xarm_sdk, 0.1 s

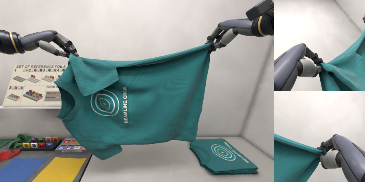R 567 -286 1583, 73 14 -67, 66 12 74, 0, tips 12 53 118, 23 55 125, 3 60 126, -12 51 122, -28 53 110. L 565 252 1562, 56 -60 -57, -39 43 -82, 0, tips 16 -40 125, 22 -52 126, 9 -52 126, -13 -47 122, -27 -49 109. Base. Head 0 16. Camera 144 0 1535, 96 0 -28, 0 -100 0
right.set_servo_cartesian([567.1, -286.1, 1582.6, 132.1, -0.2, 100.5])
right.set_gripper_position(0)
right.move_thumb(12.3, 53.5, 118.3)
right.move_index(23.0, 55.3, 125.2)
right.move_middle(2.7, 60.3, 125.9)
right.move_ring(-12.3, 51.3, 121.7)
right.move_little(-27.8, 53.3, 109.7)
left.set_servo_cartesian([565.5, 251.5, 1562.1, -125.0, 0.2, -137.5])
left.set_gripper_position(0)
left.move_thumb(16.0, -40.1, 125.4)
left.move_index(22.1, -52.3, 126.2)
left.move_middle(8.6, -52.3, 126.0)
left.move_ring(-12.9, -47.5, 122.0)
left.move_little(-27.2, -49.4, 109.4)
base.move(0.0, 0.0, 0.0)
head.move(-0.1, 16.1)

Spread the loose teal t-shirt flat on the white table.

right.set_servo_cartesian([576.4, -293.2, 1577.6, 131.6, -0.1, 100.0])
right.move_thumb(20.4, 77.9, 102.2)
right.move_index(19.2, 33.1, 114.0)
right.move_middle(4.6, 45.2, 118.9)
right.move_ring(-12.3, 51.8, 121.7)
right.move_little(-27.7, 54.0, 109.7)
left.set_servo_cartesian([574.8, 246.7, 1559.0, -125.0, 0.2, -137.0])
left.move_thumb(21.5, -85.8, 97.7)
left.move_index(18.1, -26.3, 112.6)
left.move_middle(4.6, -38.3, 118.3)
left.move_ring(-12.9, -47.4, 122.0)
left.move_little(-27.1, -49.9, 109.4)
